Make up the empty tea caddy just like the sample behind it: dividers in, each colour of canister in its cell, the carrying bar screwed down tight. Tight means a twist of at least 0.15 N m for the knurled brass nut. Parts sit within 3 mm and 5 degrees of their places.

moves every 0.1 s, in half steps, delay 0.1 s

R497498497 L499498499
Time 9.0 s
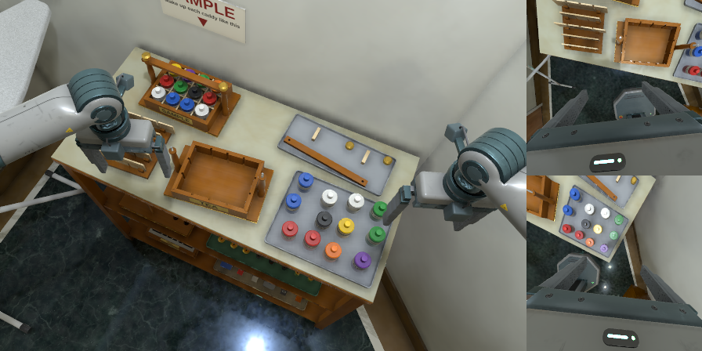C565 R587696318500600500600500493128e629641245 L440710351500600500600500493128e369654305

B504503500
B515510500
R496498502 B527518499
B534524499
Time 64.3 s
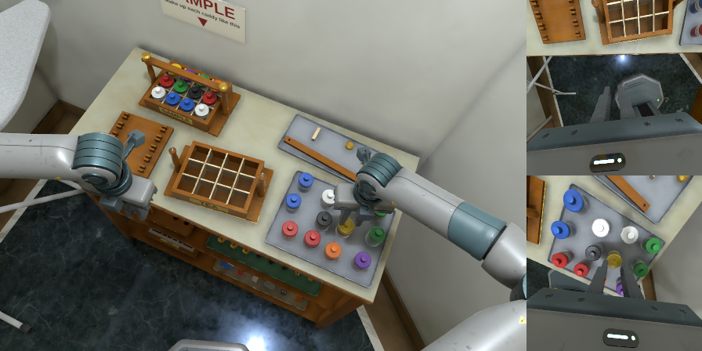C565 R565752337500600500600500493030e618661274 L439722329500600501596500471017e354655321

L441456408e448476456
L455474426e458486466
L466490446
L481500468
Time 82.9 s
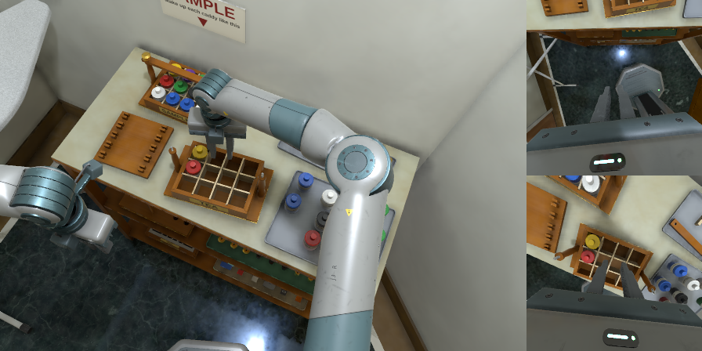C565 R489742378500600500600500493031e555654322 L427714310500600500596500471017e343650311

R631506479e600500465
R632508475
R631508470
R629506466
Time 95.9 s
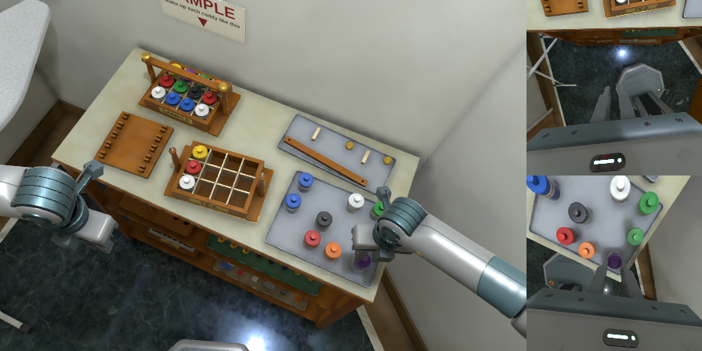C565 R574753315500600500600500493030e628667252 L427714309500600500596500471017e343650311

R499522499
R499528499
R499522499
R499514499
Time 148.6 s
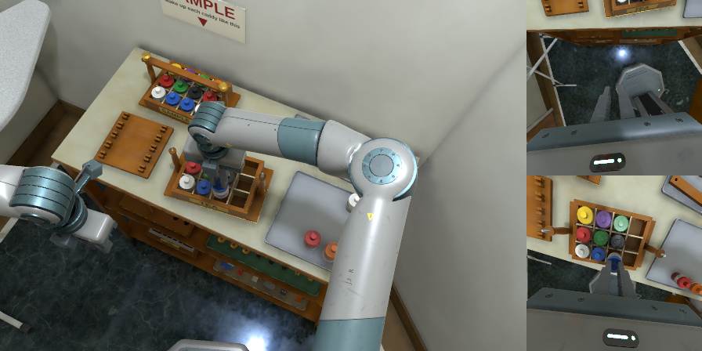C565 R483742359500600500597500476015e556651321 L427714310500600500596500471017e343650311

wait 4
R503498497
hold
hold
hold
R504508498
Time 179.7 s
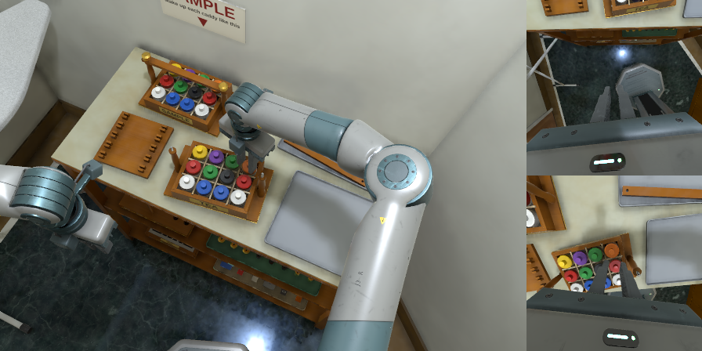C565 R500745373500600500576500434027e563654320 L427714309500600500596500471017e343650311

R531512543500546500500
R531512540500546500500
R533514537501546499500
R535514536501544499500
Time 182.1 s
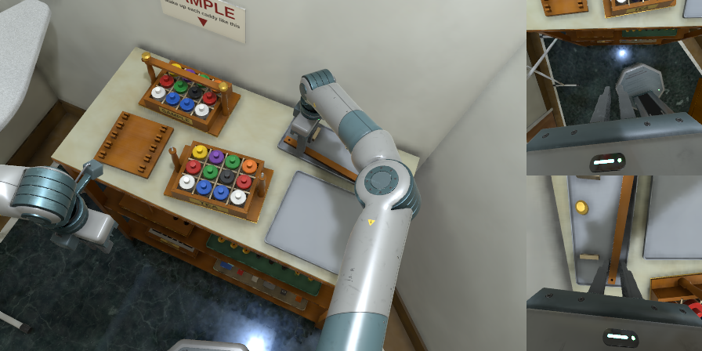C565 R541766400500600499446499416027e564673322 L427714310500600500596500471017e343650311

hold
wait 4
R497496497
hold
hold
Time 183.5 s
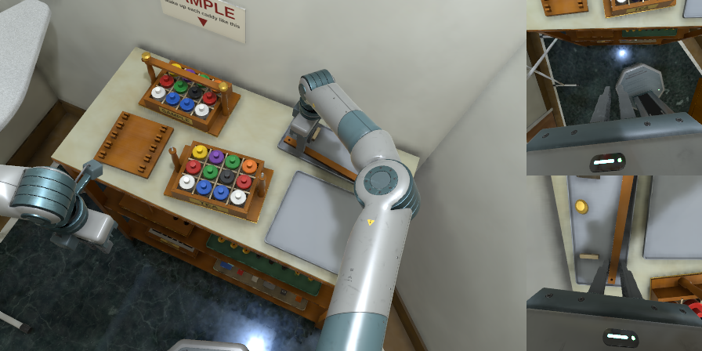C565 R540766400500600500446500416027e564673322 L427714309500600500596500471017e343650311

R501524496
R500516497500500500500
R500508497
hold
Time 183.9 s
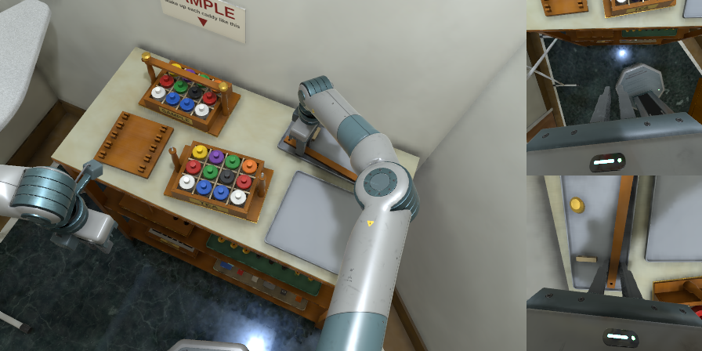C565 R541771400500600500445500416027e565675322 L427714310500600500596500471017e343650311

hold
R500498497500500500473
hold
hold
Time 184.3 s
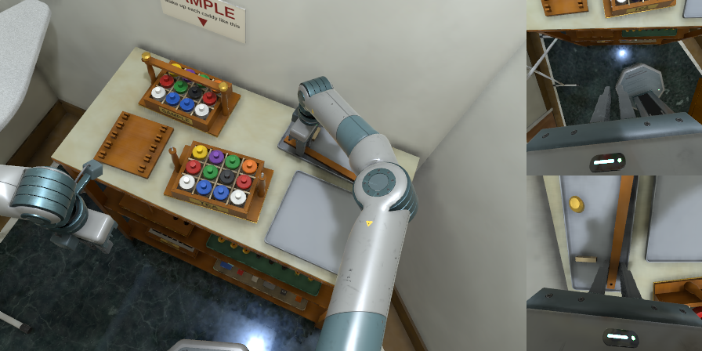C565 R541771400500600500446500416019e564676322 L427714309500600500596500471017e343650311

hold
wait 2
R501474499
R497448497e494470500
R476422491500498500500
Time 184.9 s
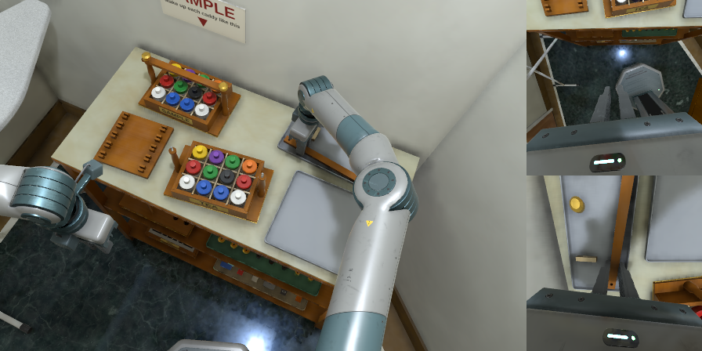C565 R540770400500600500446500416019e564675322 L427714310500600500596500471017e343650311

R449412481500496500500
R422416472500492500500
R403428468500490500500
R390440464497488500500
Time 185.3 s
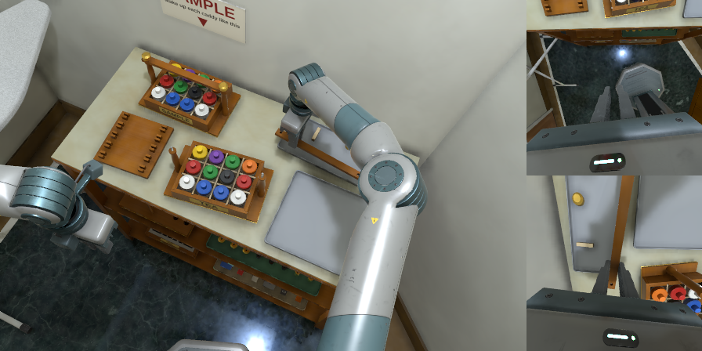C565 R531756398500600501448501415019e564665321 L427714309500600500596500471017e343650311

R386448463497488500500
R383452463499488501500
R383452463500488500500e441464510
R383454463500486500500e435466510
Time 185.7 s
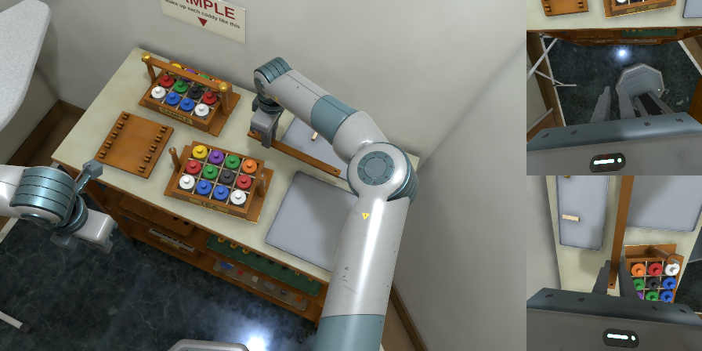C565 R512747392500600500454500411019e558657322 L427714310500600500596500471017e343650311

R382454462500486500500
R385454461499488501500
R385454461500488500500
R383454463500488500500
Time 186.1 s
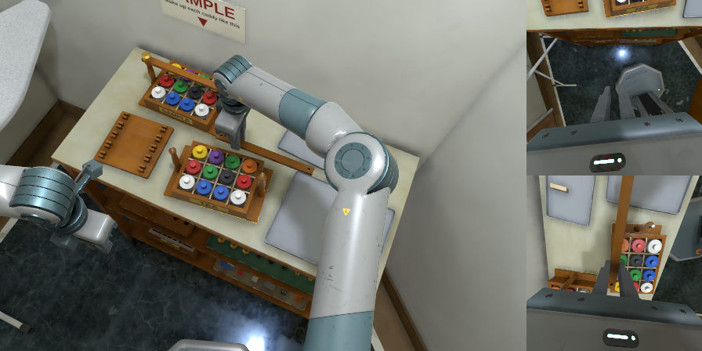C565 R491739386500600500461500408019e547651323 L427714309500600500596500471017e343650311

R385460461500488500500
R389468463499488501500
R397480465499488501500
R423498473e439502503
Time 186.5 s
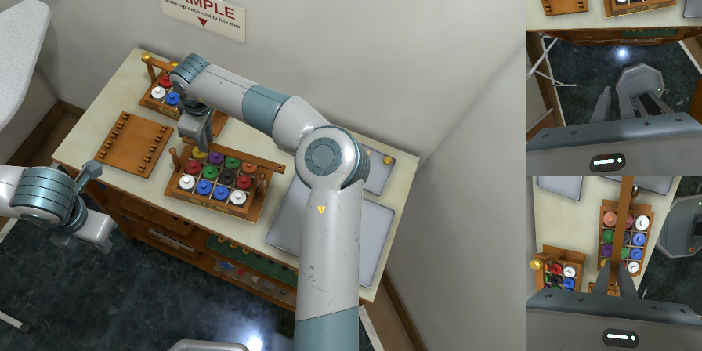C565 R472733380500600500468500405019e535647324 L427714309500600500596500471017e343650311

R450512483
R477514492501498501500
R491508495
hold
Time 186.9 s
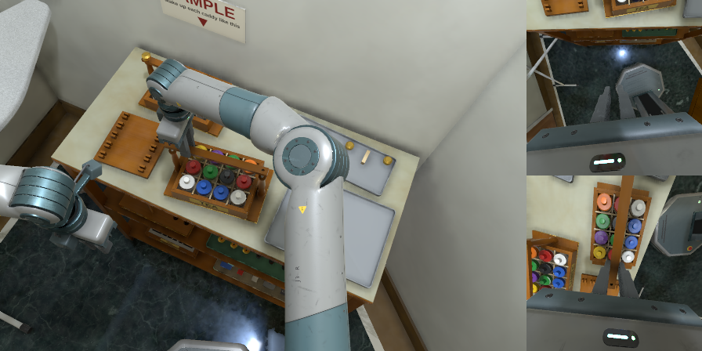C565 R463735378500600500471500404019e527647324 L427714310500600500596500471017e343650311

hold
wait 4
R504498498
hold
hold
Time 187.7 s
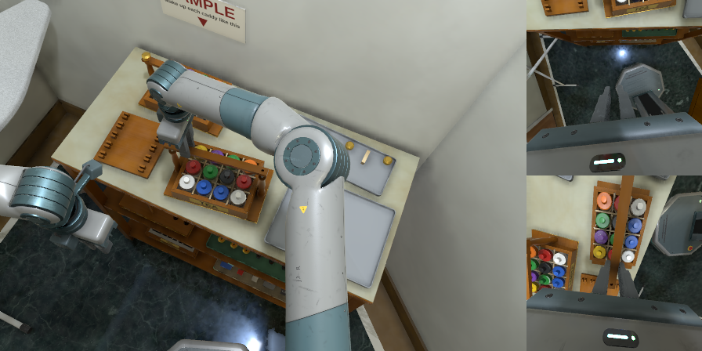C565 R463735378500600500471500404019e527647324 L427714310500600500596500471017e343650311

hold
R503502497
R503506497
R503510497
R504510498
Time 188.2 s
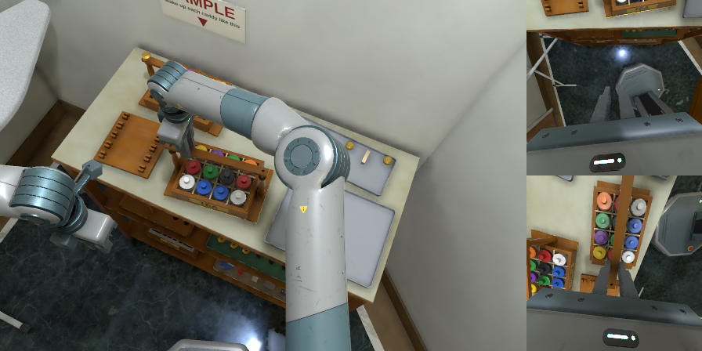C565 R463736378500600500471500404019e527648324 L427714309500600500596500471017e343650311

R503510497
R503512497
R503512497501500499500
R501512499
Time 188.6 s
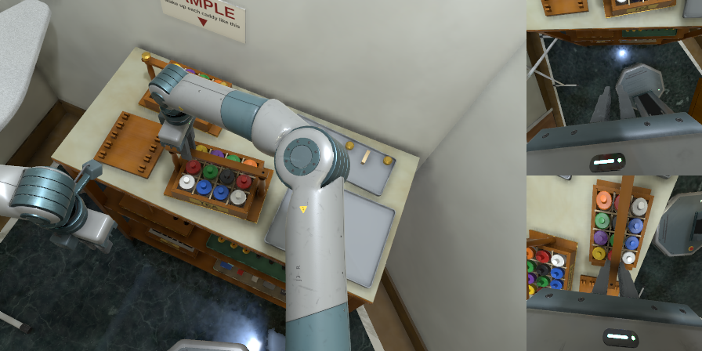C565 R463738377500600500471500404019e527649325 L427714309500600500596500471017e343650311

R501512499
R501512499
R503508497
R503504497
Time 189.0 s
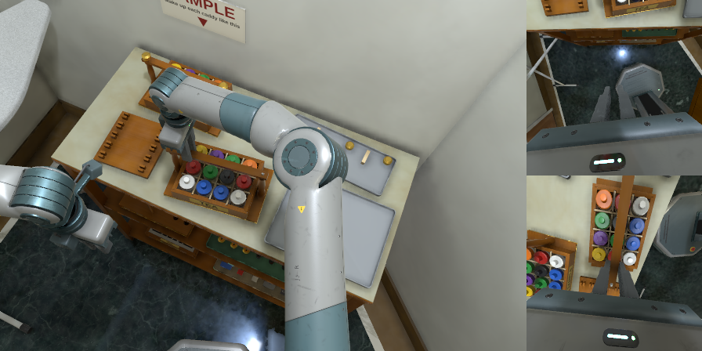C565 R463741378500600500471500404019e527650325 L427714310500600500596500471017e343650311

hold
R503500497500500500511
hold
hold
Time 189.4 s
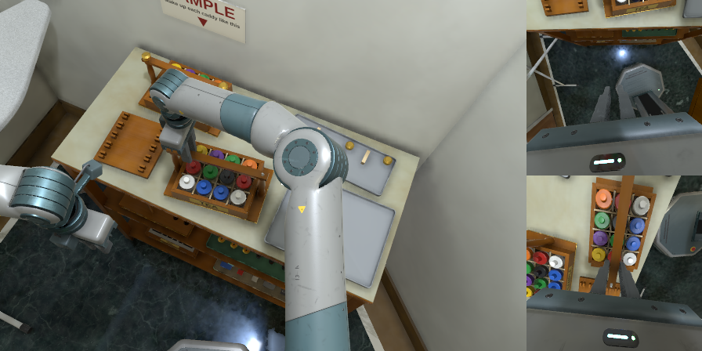C565 R463741378500600500471500404030e527650325 L427714309500600500596500471017e343650311

hold
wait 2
R510474501500498500509
R524454507500496500500
R560456519500486500500
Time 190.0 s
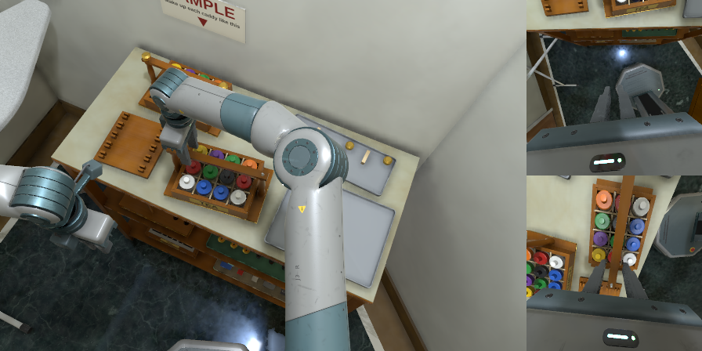C565 R464738378501600500472500404039e528649325 L427714310500600500596500471017e343650311

R595476528500474500500
R618500536500464500500
R627516538499460501500
R628524537500458500500
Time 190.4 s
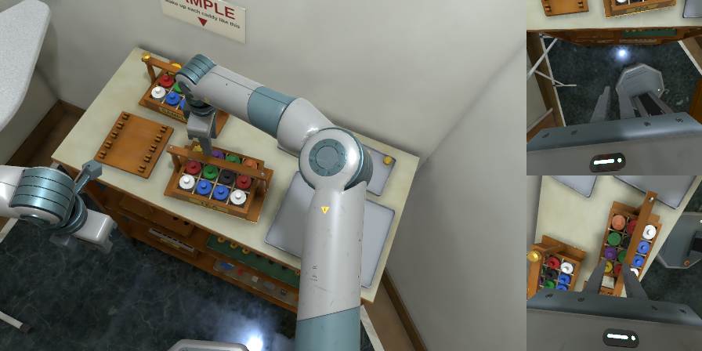C565 R479736383500600500486500401039e537649324 L427714309500600500596500471017e343650311

R628528534500458500500e573534496
R629528533500458500500e568530493
R629528530500458500500e565534493
R629528530500458500500
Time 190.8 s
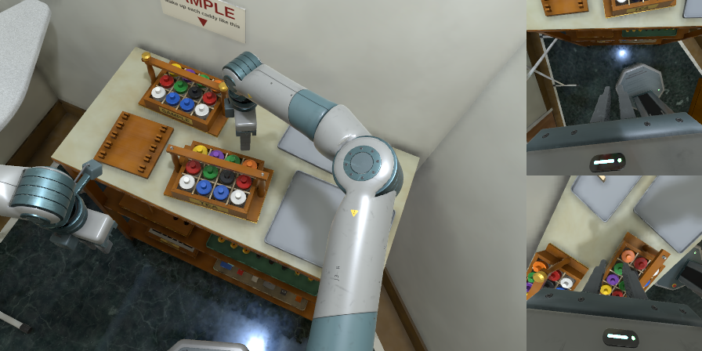C565 R501741389500600500512500401039e551654323 L427714309500600500596500471017e343650311

R631528528501458499500
R629530527501458499500
R631528525501458499500
R631530523500458500500
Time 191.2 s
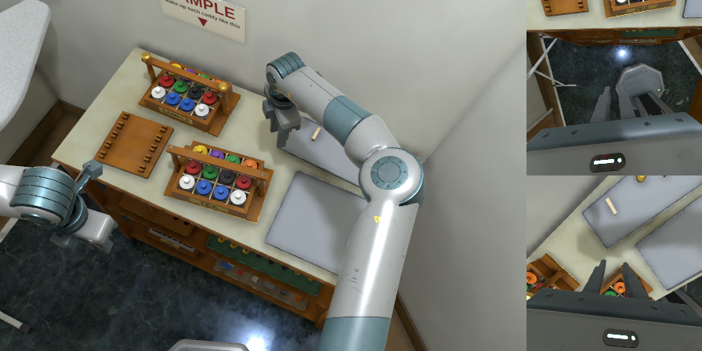C565 R523746395500600500536500407039e562660321 L427714310500600500596500471017e343650311

R632528521500458500500
R631530520500458500500
R631528520501458499500
R631532517501458499500
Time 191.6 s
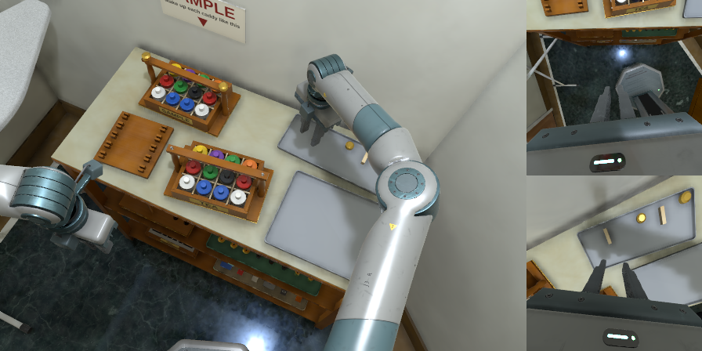C565 R548752399499600500561500420039e572669318 L427714309500600500596500471017e343650311

R628534514501460499500
R619540512501464499500
R605544509501470499500
R576546504501480499500
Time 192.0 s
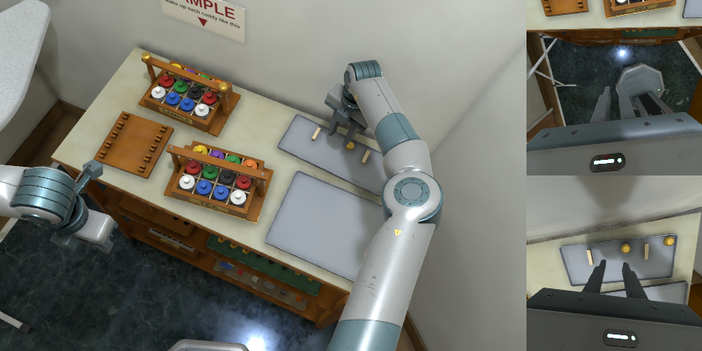C565 R567758402499600500575500434039e575674317 L427714309500600500596500471017e343650311

R548542502501488499500
R523528500
hold
hold
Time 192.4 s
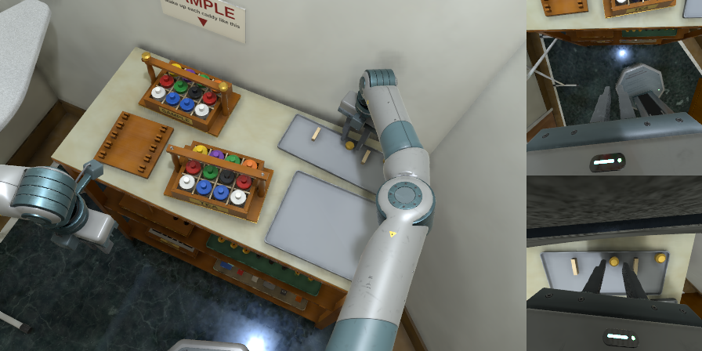C565 R575765402499600500580501440039e574681318 L427714310500600500596500471017e343650311

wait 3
R497496497
R496496496
hold
hold
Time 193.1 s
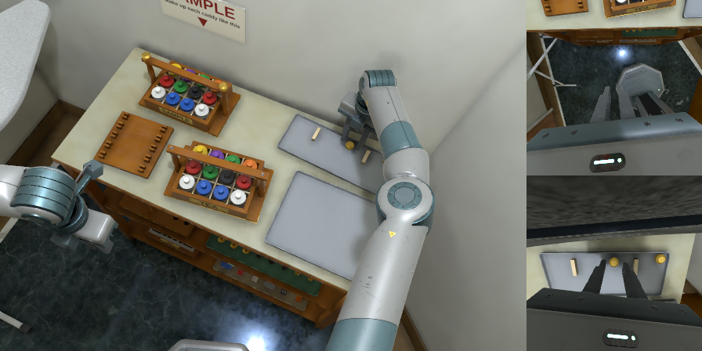C565 R575765403500600500580500440039e574681318 L427714309500600500596500471017e343650311

hold
R498514496
R500528497
R498532496499500499500
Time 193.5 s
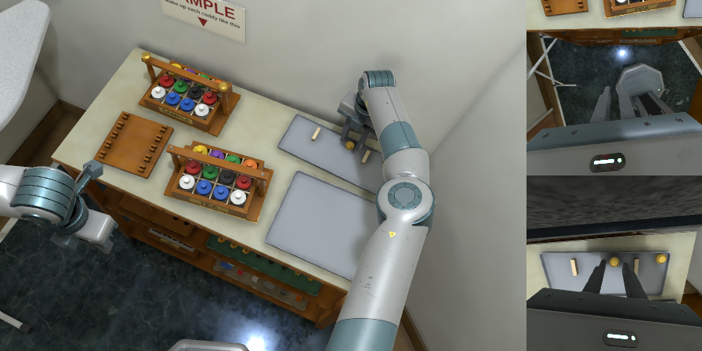C565 R575766402500600500580500440039e574681318 L427714309500600500596500471017e343650311

R500526497
R498514496
R500508494
R498502496
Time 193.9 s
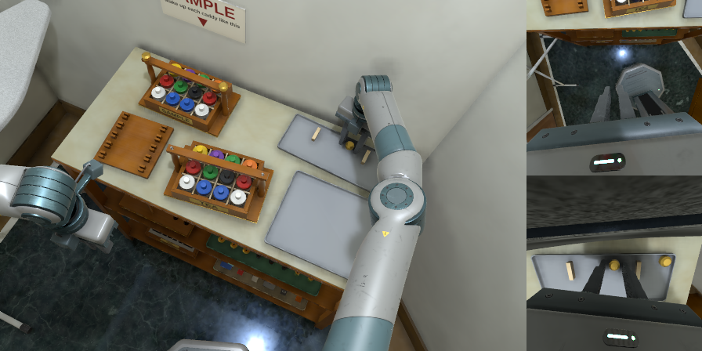C565 R575771403500600500580500440039e572685319 L427714310500600500596500471017e343650311

hold
R500498497500500500461
hold
R498498496
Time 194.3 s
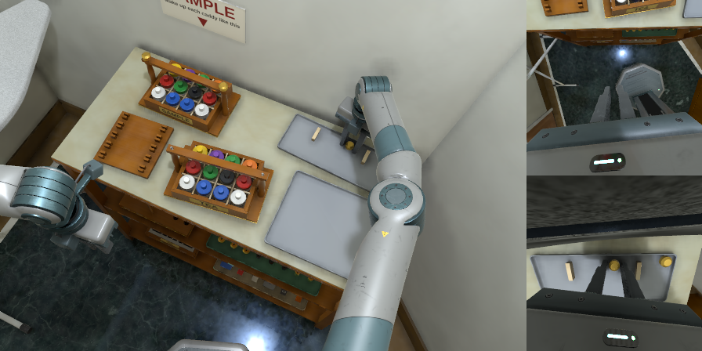C565 R575771403500600500580499440024e572685319 L427714309500600500596500471017e343650311

hold
R498494496
R498470496
R494444494
R467422491501494501500e514442494 Le501504501
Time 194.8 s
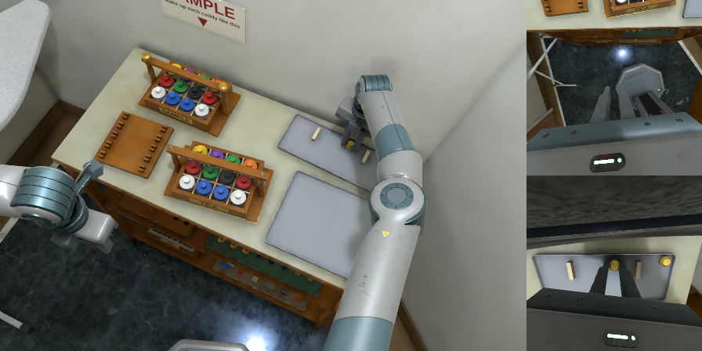C565 R575769403500600500580499440024e572685319 L427714310500600500596500471017e343650311

R436416483501490501500
R402424478500482500500
R382438473500478500500
R371454473499474501500
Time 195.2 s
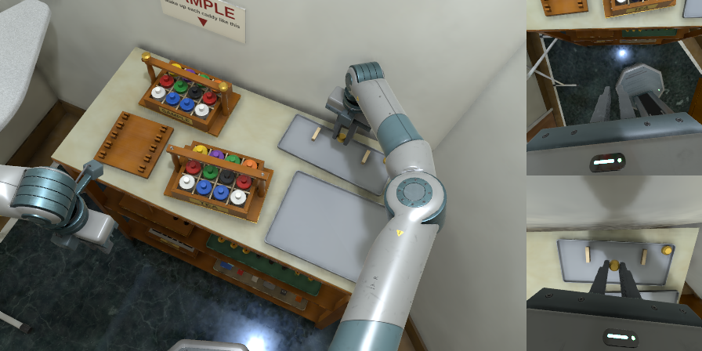C565 R564756400501600501584500445024e576673317 L427714309500600500596500471017e343650311

R368462473499472501500
R366464472499472501500
R366464472499472501500
R366464472499472501500
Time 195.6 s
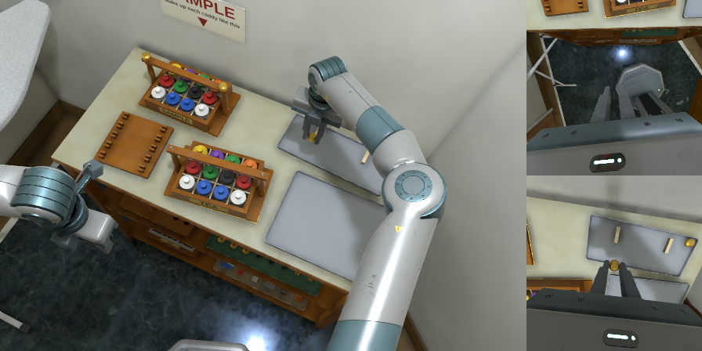C565 R541750396501600500592500460024e573667318 L427714310500600500596500471017e343650311

R366466472499472501500e441476521
R368466473500472500500
R368466473500472500500
R368466473500472500500
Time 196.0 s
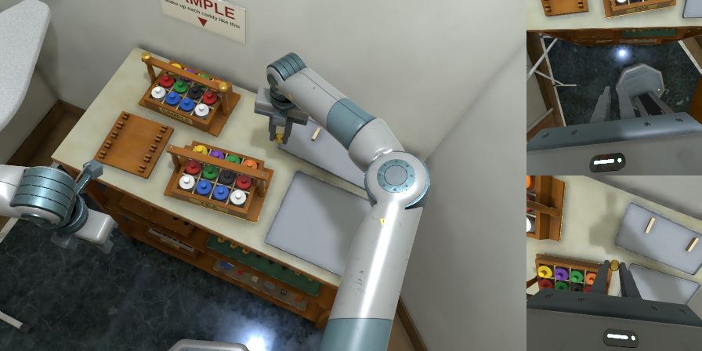C565 R518744392500600500597500475024e565662321 L427714310500600500596500471017e343650311

R368466473500472500500
R368466473500472500500
R368466473499472501500e411488517
R368466473500472503500e408484515
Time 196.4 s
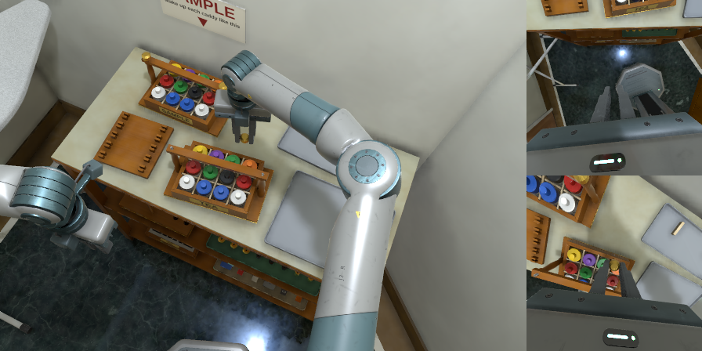C565 R495739388501600500600499492024e552659324 L427714309500600500596500471017e343650311

R368466473500472503500
R369468472501472501500
R371470473500472500500
R375478474500474500500
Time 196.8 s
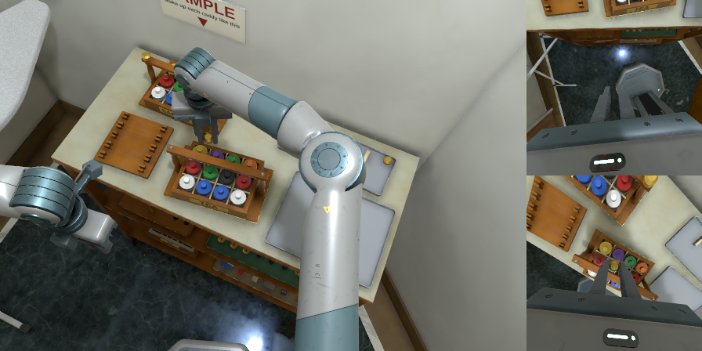C565 R473733384500600500600500509024e537656326 L427714309500600500596500471017e343650311

R385490476500476500500
R413508481501484501500
R443518487501490501500
R472518492
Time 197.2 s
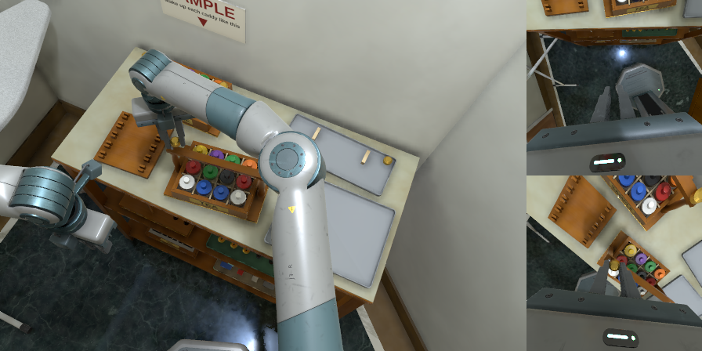C565 R454733381501600500598499521024e521656327 L426714309500600500596500471017e343650311

hold
R498502496
hold
hold
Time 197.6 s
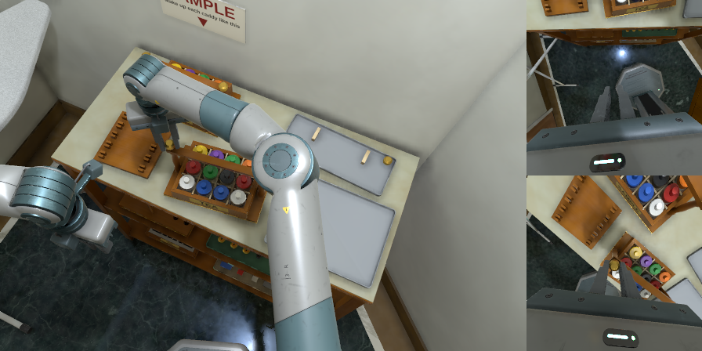C565 R451735380500600500597500523024e518658327 L427714310500600500596500471017e343650311

hold
hold
hold
R507498498
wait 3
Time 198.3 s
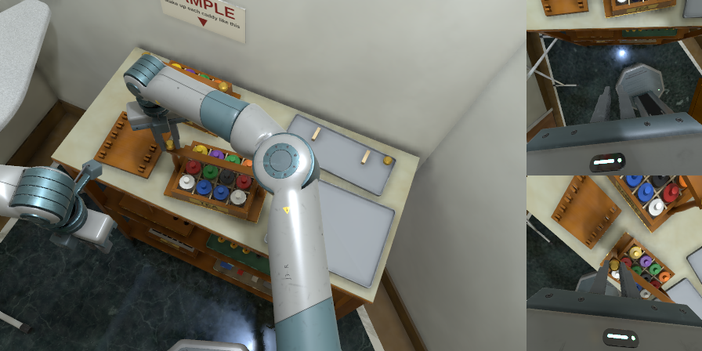C565 R452735380500600500597500522024e518658327 L427714310500600500596500471017e343650311

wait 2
R501502499
R501506499
R501510499
R503510497
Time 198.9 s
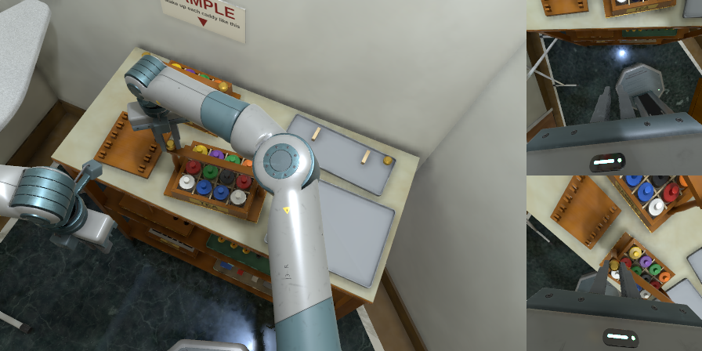C565 R452736380500600500597500522024e518659327 L427714309500600500596500471017e343650311

R501512496
R503508497
hold
R503498497
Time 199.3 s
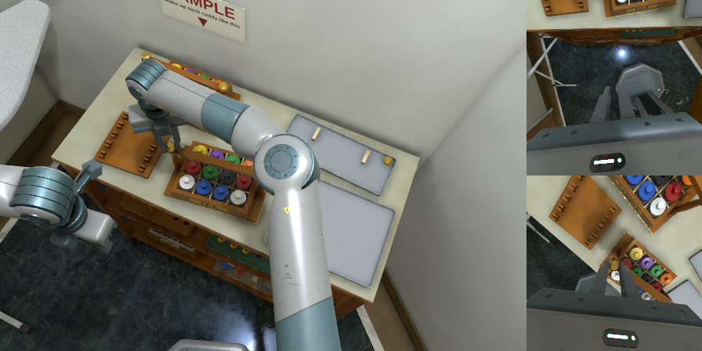C565 R452738380500600500597500523024e518660327 L427714310500600500596500471017e343650311

hold
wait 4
R503498497500544500500
R500498497500588500500
R500498497500622500500
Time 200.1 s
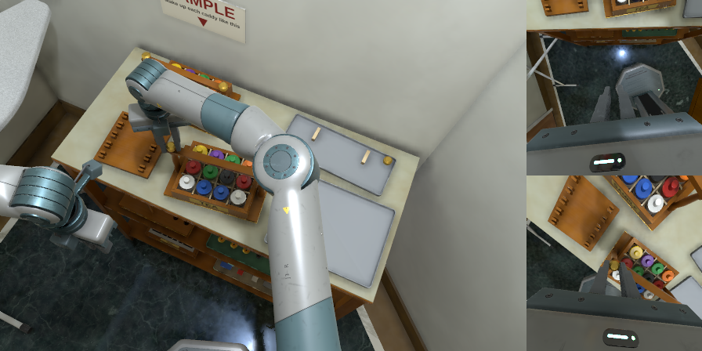C565 R452738380500600500599500510024e518660327 L427714310500600500596500471017e343650311

R500498497500630500500
R501498499500634500500
R501498499500634500500e484488496
R501498499500634500500
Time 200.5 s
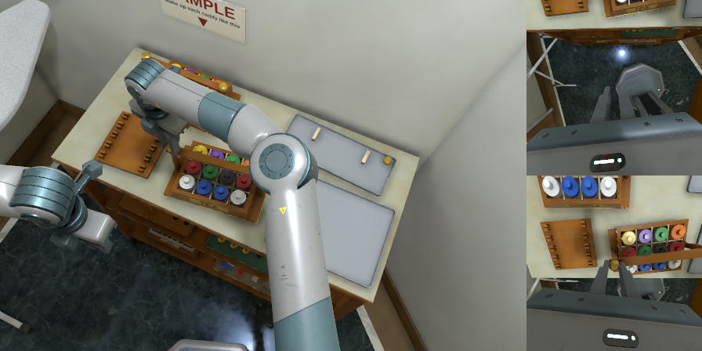C565 R451738381500600500579500438024e517658327 L427714310500600500596500471017e343650311

R503498500500634500500
R503498500500634500500
R503498500500634500500e480484495
R503498500500634500500
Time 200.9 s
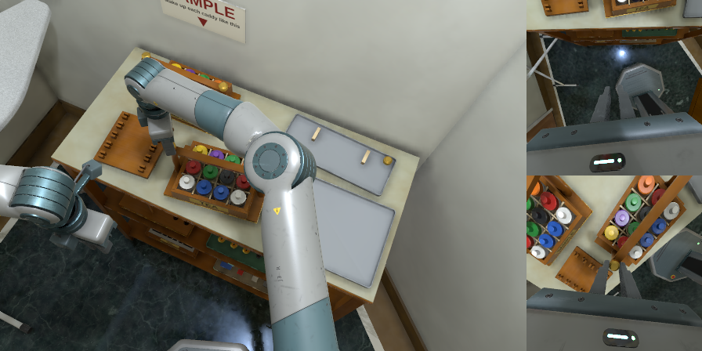C565 R451738381500600500511500401024e515655326 L427714309500600500596500471017e343650311

R503498500500634500500
R506498500500634500500
R506498500500634500500
R506498500500634500500
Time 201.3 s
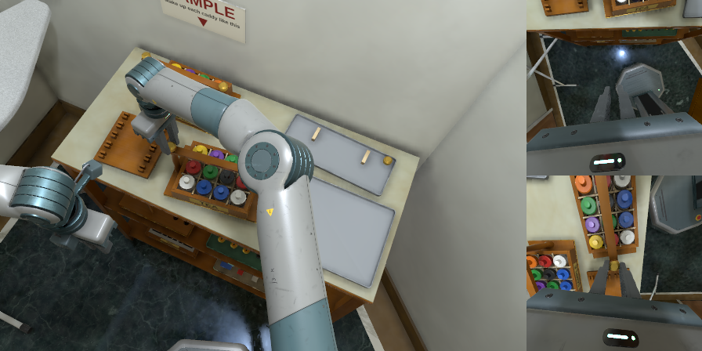C565 R451738382500600500437500423024e513651325 L427714309500600500596500471017e343650311

R507498498500634500500e477482492
R506498497500634500500
R506498497500634497500
R506498497499634499500
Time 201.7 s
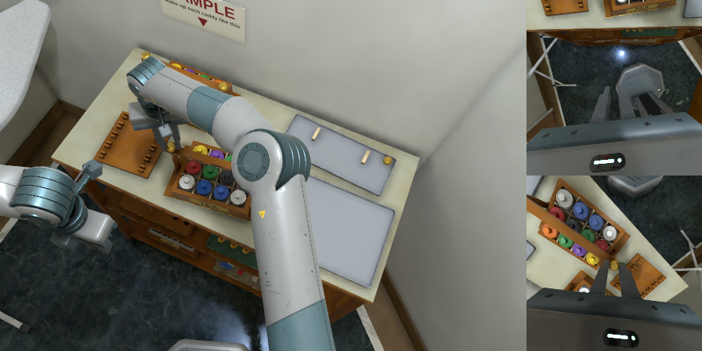C565 R452738382499600500400499491024e511647323 L427714309500600500596500471017e343650311

R506498497500634500500
R506498497501634499500
R506498494501632499500
R506498494500630500500
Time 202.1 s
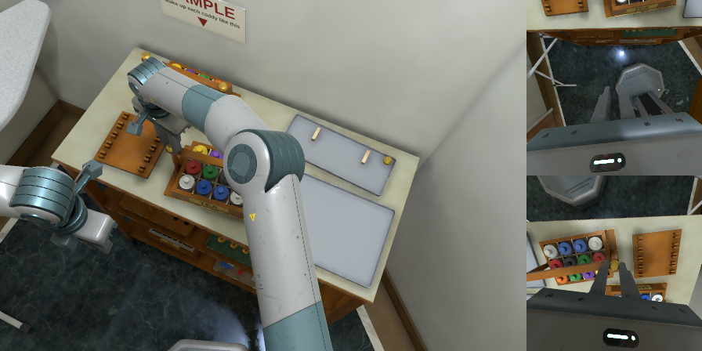C565 R452738382500600500424500565024e508644322 L427714309500600500596500471017e343650311

R504498496500626500500
R503498494500626500500e480496495
R503498494499626499500
R503496494499596499500
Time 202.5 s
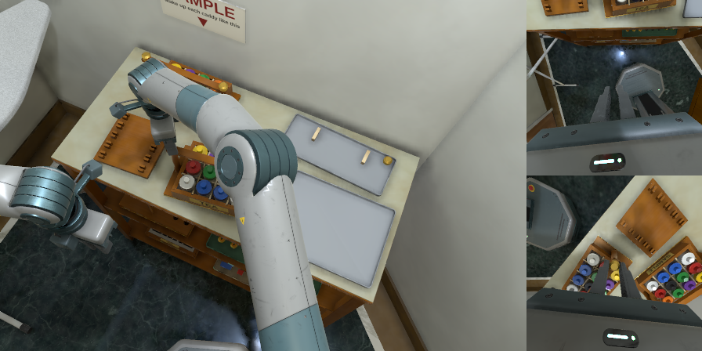C565 R452738381500600500490500599024e505640320 L427714309500600500596500471017e343650311

R503496497500554500500
R503496497500520500500
hold
R503496497500502500500
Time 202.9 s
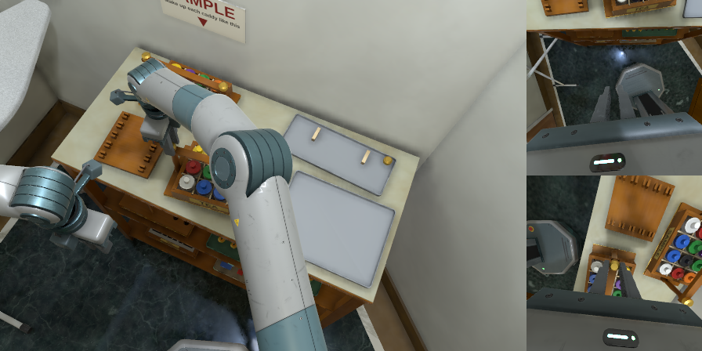C565 R452738381500600500522500597024e503639319 L427714310500600500596500471017e343650311

hold
hold
R503498497500500500510
R503498497500500500508
hold
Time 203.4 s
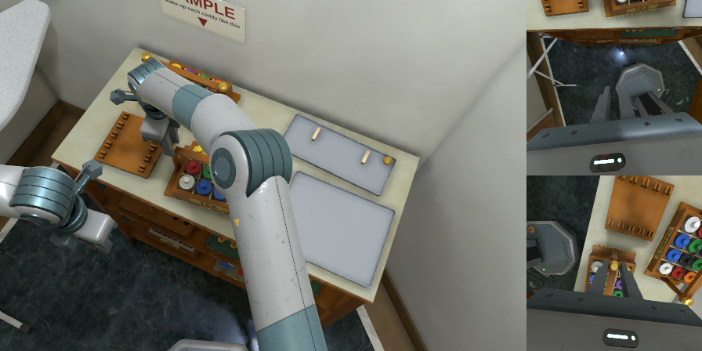C565 R452738381500600500523500597035e503639319 L427714310500600500596500471017e343650311

hold
hold
R499498499
R497498497500484500500e510524513
R497498497500444500500e539546526
